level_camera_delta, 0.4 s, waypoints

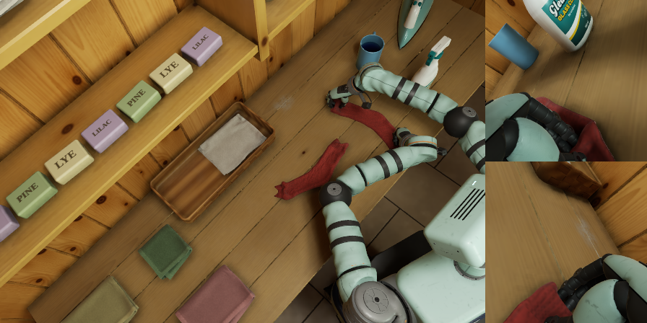R 200 1206 725, 4 100 -1, -97 4 26, 15, tips 13 25 105, 18 55 106, 3 51 105. L 392 1205 556, 0 100 0, 16 0 -99, 7, tips 13 -28 104, 17 -47 106, 3 -47 105. Base. Camera 2059, -11 91 39, 99 12 0

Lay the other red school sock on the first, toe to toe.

R501504501500500500485t500506500i500491499m500492500 L500503500499500500493t500492500i500509498m500508500 B500500500
